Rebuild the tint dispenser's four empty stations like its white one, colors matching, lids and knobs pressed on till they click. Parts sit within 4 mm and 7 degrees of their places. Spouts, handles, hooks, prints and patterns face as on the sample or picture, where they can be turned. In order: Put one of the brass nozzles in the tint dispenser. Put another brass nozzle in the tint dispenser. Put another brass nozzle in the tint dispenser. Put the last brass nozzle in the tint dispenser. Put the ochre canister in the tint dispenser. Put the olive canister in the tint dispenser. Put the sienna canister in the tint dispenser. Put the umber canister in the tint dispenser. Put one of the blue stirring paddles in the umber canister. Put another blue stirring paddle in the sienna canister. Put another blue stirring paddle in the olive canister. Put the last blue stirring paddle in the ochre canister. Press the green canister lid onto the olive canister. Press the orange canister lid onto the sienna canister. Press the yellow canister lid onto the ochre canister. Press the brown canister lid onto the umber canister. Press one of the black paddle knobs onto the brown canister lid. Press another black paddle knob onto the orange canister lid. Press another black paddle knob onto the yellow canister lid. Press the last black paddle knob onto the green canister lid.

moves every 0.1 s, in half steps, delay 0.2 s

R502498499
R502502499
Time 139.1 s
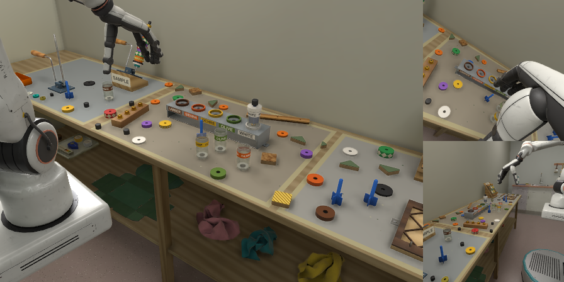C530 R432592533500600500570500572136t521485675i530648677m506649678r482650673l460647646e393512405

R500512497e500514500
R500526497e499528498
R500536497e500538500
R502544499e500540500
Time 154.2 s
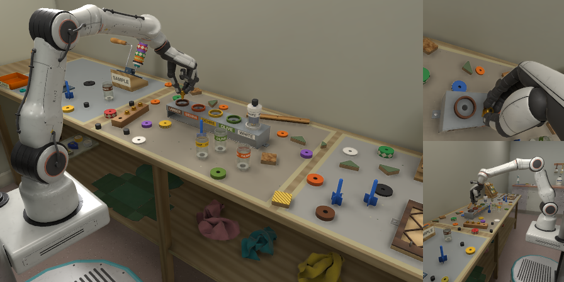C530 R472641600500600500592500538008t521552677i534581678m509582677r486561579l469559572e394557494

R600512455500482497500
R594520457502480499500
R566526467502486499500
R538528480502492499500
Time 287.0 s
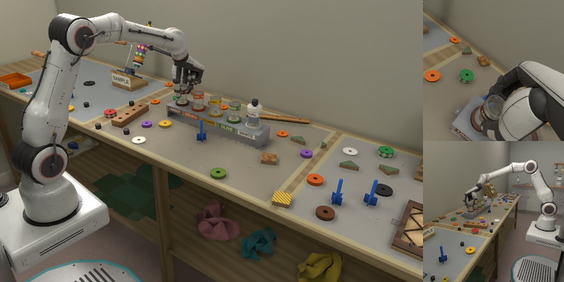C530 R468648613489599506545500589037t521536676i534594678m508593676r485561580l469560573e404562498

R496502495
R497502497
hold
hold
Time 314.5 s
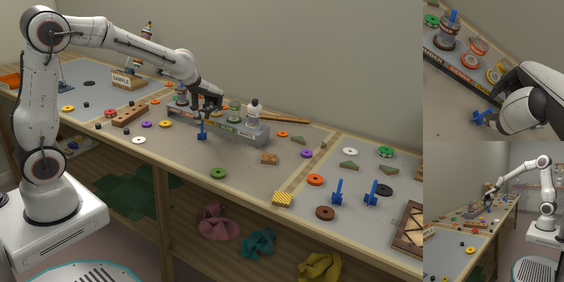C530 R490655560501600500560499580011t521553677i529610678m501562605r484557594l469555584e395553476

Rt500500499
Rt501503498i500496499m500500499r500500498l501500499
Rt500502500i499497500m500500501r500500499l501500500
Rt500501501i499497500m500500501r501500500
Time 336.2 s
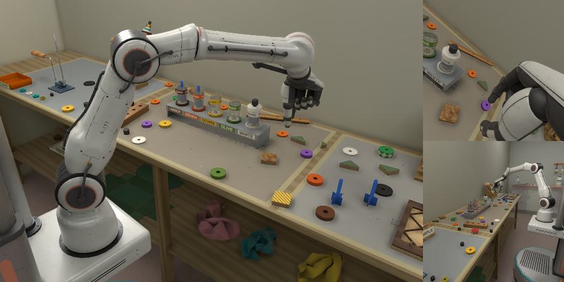C530 R565630509500600502548498588023t522536676i528597679m505562606r486557594l469555584e455561447

R553520416499514498500i499500500
R554520418499514498500
R554520418497518500500
R554522418497520500500
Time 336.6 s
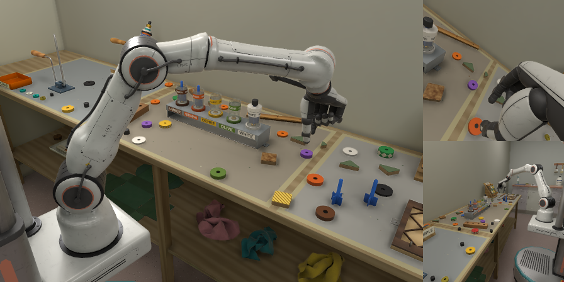C530 R577634491500600502558498581023t522535676i527597678m505562606r486557594l469555584e461564443

R553526419499522498500
R549528424497526497500
R536528445497524497500
R520522468497518497500
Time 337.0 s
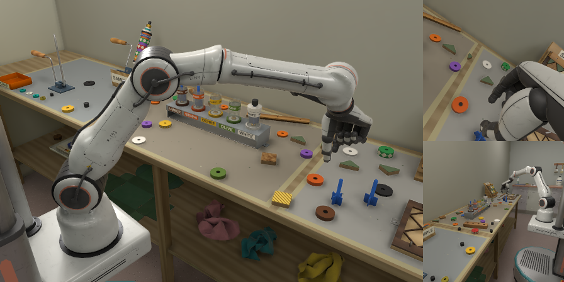C530 R590640473500600501569499572023t522535676i527597678m505562606r486557594l469555584e468568439

R507514487499510498500
R499502498499504498500
hold
hold
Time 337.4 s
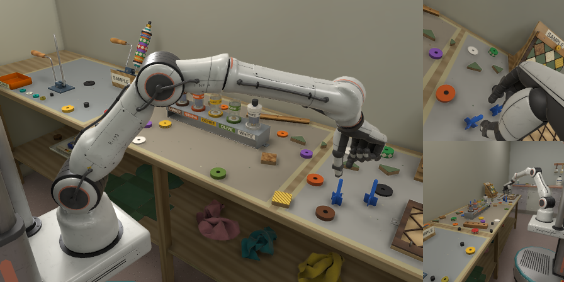C530 R595645464500600501578499562023t522535676i527597678m505562606r486557594l469555584e470570437

hold
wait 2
R496496501
hold
hold
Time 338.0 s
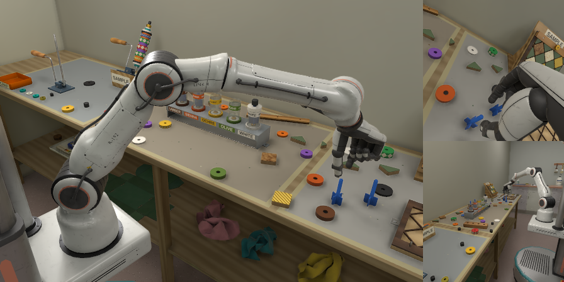C530 R595645464501600500579499562023t522535676i527597678m505562606r486557594l469555584e470569437

hold
Rt499493500i499507500
Rt500487500i499512500
Rt500483500i499516499
hold
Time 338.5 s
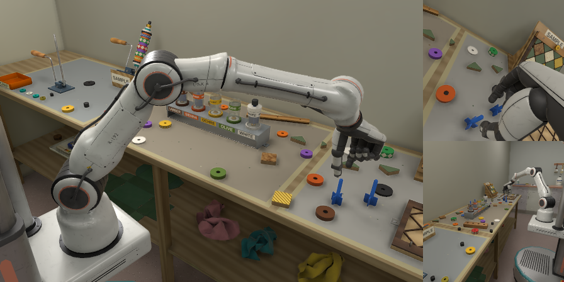C530 R595645465501600500579499562028t521532676i527601679m505562606r486557594l469555584e469569437

Rt500494500i499506500
Ri498502500m501500500
Ri498501500m502500500
Ri498500500
Ri498500500
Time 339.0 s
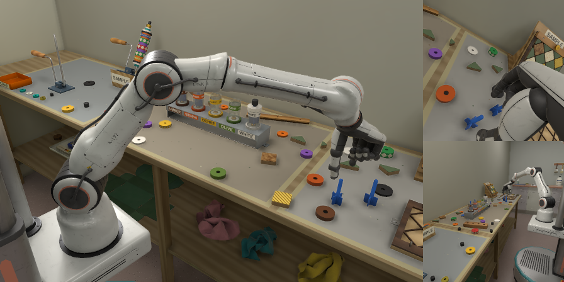C530 R595645465501600500579499562050t521518676i525615678m505562606r486557594l469555584e469569437

Rm501500500
hold
Ri499500500m501500500
hold
R497508500t500506500i499494500m501500500
R496524498t500512500i499489500
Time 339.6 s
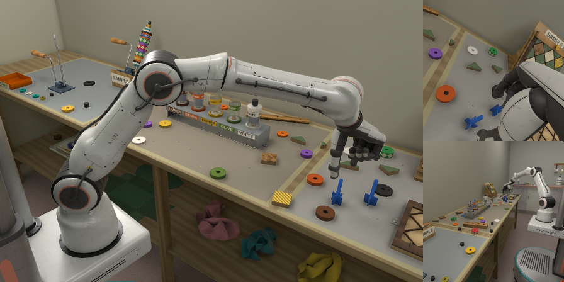C530 R595645465501600500579499562050t521518676i522615678m508562606r486557594l469555584e469569437

R496534498t500512500i500488500
R496534498t500511500i500488500
R497528500t500498500i500499500
R497520500t500502499i500496499m500500498r500500498l501500499
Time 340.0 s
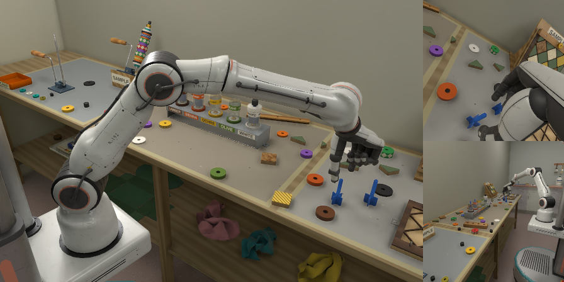C530 R595650464501600500579499562035t521528677i521606678m509562606r486557594l469555584e470570437

R497510500t500501500i500498500m501500500r500501500l501500500
R497502500t500504500i500496500m500500501r500500501
Rt500503501m500500501r500500501l500500501
Rt500504500i499498500
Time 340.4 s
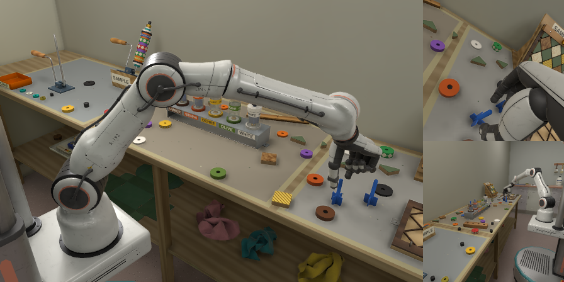C530 R595655464500600500579500562030t521530676i522601678m509562605r486557593l470555584e471570437

Ri500496499m500500499r500500499l500500499
Ri500498500m499500500l501500500
Rt500504500i500496500
Rm500500501l500500501
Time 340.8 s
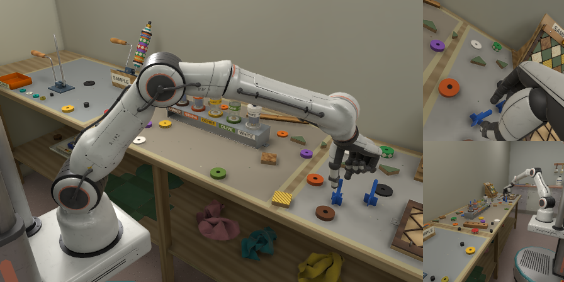C530 R595655464501600500579499562023t521535676i522597677m509562605r486557594l470555584e471570437

Rt500504500i499496500
Rt500504500i500496500
Rt500504500i500496500
Rt500504500i500495500
